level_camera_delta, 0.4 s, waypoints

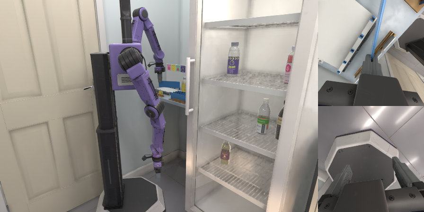R -28 872 1181, 0 100 0, 10 0 -99, 94. L 3 318 1705, 4 100 4, -43 5 -90, 3. Base. Camera 1341, -1 30 95, 100 2 0

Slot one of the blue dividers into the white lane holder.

R501499502500500500500 L440510620496404502497 B500500500
